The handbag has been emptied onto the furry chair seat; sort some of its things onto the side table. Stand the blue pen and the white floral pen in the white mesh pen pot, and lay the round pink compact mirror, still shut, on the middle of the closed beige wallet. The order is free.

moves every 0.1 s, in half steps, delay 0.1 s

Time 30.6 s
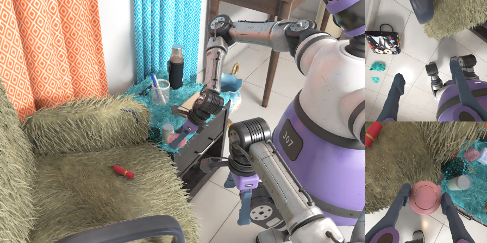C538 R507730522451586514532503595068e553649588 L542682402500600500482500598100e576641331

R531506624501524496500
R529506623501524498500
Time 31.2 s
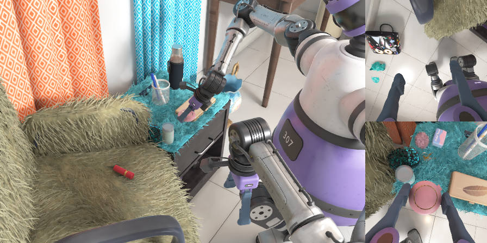C538 R516732559458587526555501583068e574639602 L542682402500600500482500598100e576641331

R529510623503520500500
R529516620503518500500
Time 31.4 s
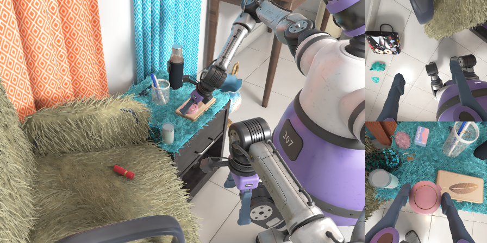C538 R520733576462587531564500577068e584633605 L542682402500600500482500598100e576641331

R527524610503516500500
R523532596502512501500
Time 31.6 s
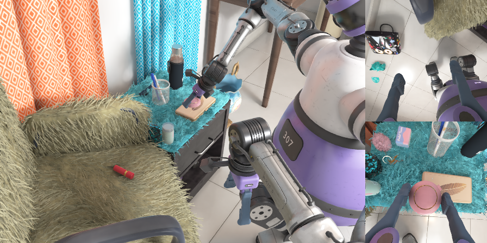C538 R523735589464587535568499573068e588630606 L542682402500600500482500598100e576641331

R520536581500510500500
R515536560
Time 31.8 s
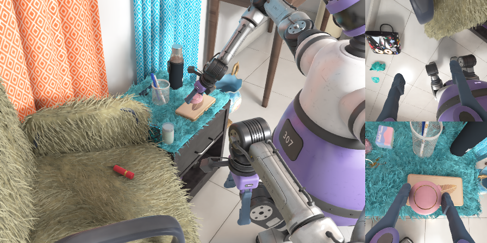C538 R526739599465586536571499570068e589630606 L542682402500600500482500598100e576641331

R512536542
R506522521
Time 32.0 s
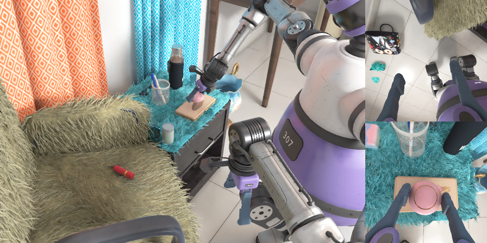C538 R527742604466587537573499569068e589630606 L542682402500600500482500598100e576641331

hold
hold
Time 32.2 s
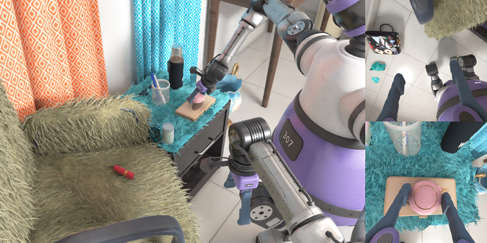C538 R528745607466587537573499569068e588631606 L542682402500600500482500598100e576641331

hold
R500500500
R500502500500502500500
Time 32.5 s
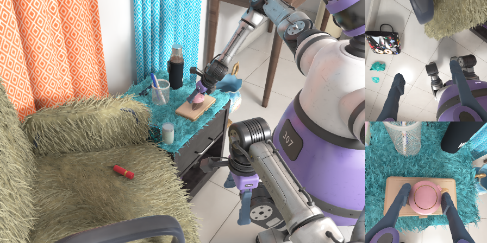C538 R528745607466587537573499569068e588631606 L542682402500600500482500598100e576641331

R500508500
R498510499
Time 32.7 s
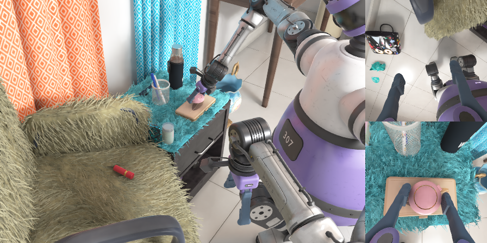C538 R528745607466587537573499568068e588631606 L542682402500600500482500598100e576641331

R498510499502500501500
R500510500
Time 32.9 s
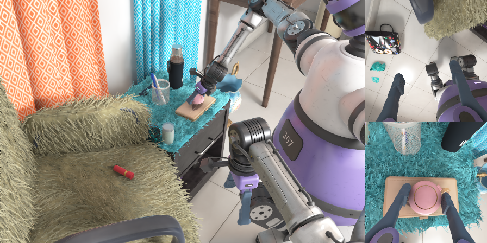C538 R527746607466587537573499568068e587632606 L542682402500600500482500598100e576641331

R500512500
R500512500
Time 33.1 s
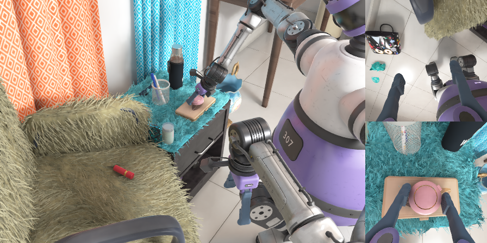C538 R527747607466586538573499568068e586633606 L542682402500600500482500598100e576641331

R501512498
R501510498
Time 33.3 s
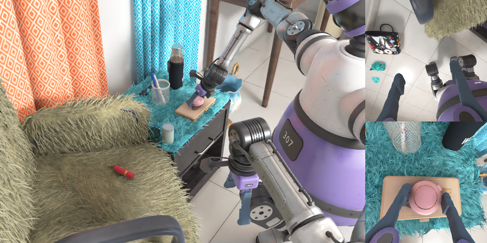C538 R527749606466586538573499568068e585634605 L542682402500600500482500598100e576641331

R500510500
R500510500
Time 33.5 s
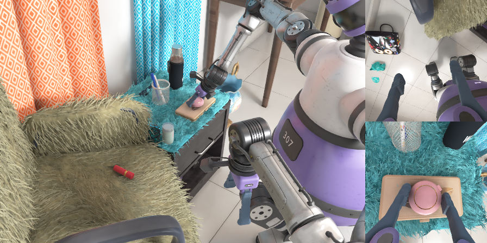C538 R527750606466586538573499568068e584634605 L542682402500600500482500598100e576641331

R500512500
R500498500
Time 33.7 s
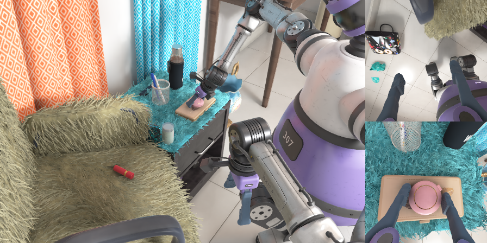C538 R527751606466586538573499568068e584635605 L542682402500600500482500598100e576641331

hold
hold
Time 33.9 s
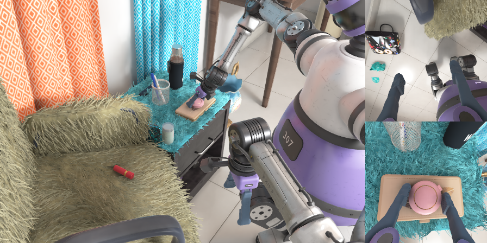C538 R528750607466586538573499568068e584635605 L542682402500600500482500598100e576641331

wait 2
R500500500
R500500500500500500532
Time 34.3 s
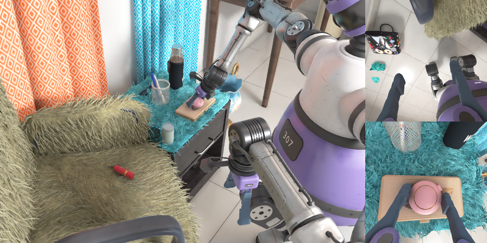C538 R527750607466586538573499568068e584634605 L542682402500600500482500598100e576641331

hold
hold
hold
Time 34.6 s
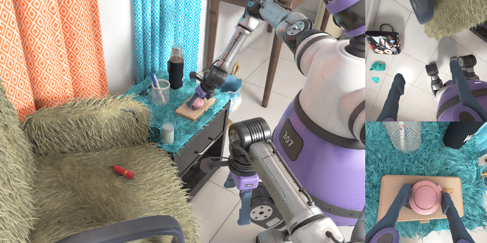C538 R527750607466586538573499568076e584634605 L542682402500600500482500598100e576641331

hold
hold
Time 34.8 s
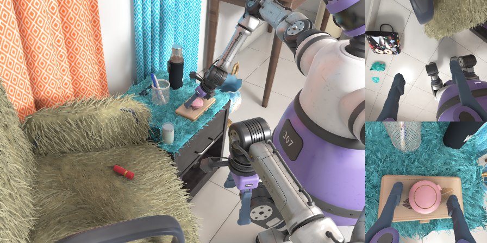C538 R527750607466586538573499568100e584634605 L542682402500600500482500598100e576641331

R501488498
R505462494
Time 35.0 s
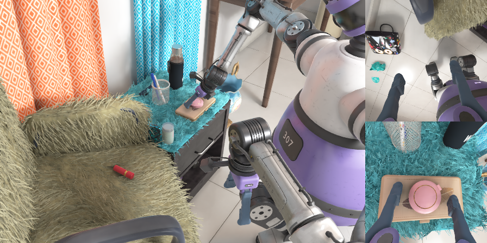C538 R527750606466586538573499568100e585634605 L542682402500600500482500598100e576641331

R512438486
R521422479
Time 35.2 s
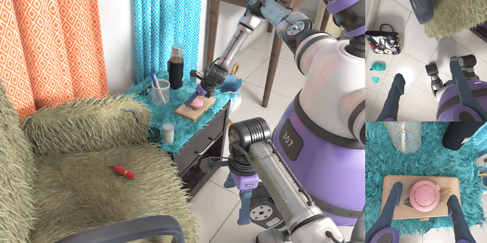C538 R528747606466586537573499568100e586632606 L542682402500600500482500598100e576641331

R530420468
R536428457
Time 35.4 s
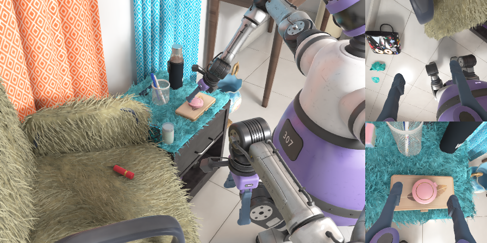C538 R531736603466586538573499568100e595624607 L542682402500600500482500598100e576641331

R539440454
R539454457
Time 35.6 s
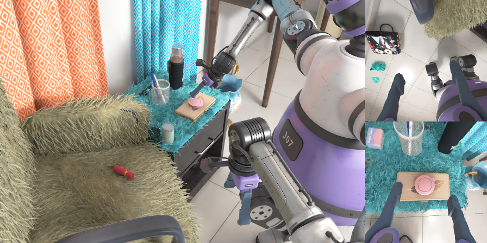C538 R534730599466586538573499568100e598622607 L542682402500600500482500598100e576641331

R535464462
R529472469e525486498
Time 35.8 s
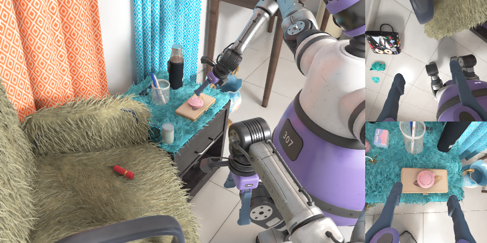C538 R539723593466586538573499568100e603617606 L542682402500600500482500598100e576641331

R521482479e520494498
R509492489
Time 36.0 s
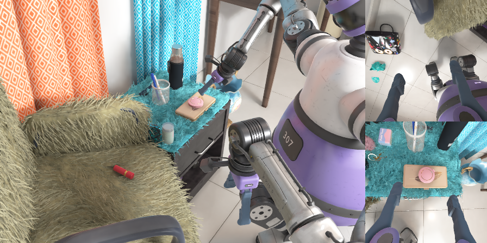C538 R542721591466586538573499568100e604617606 L542682402500600500482500598100e576641331

hold
hold
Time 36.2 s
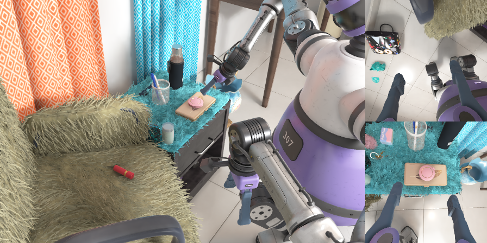C538 R543720589466586538573499568100e605616606 L542682402500600500482500598100e576641331

hold
hold
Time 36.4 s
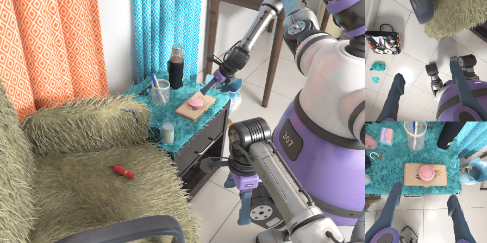C538 R543720589466586538573499568100e605616606 L542682402500600500482500598100e576641331

hold
hold
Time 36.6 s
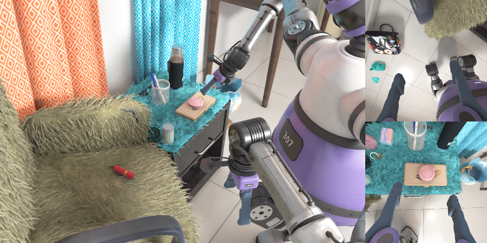C538 R543720589466586538573499568100e605616606 L542682402500600500482500598100e576641331

hold
hold
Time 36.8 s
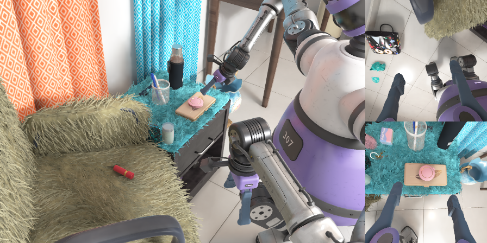C538 R543720589466586538573499568100e605616606 L542682402500600500482500598100e576641331

hold
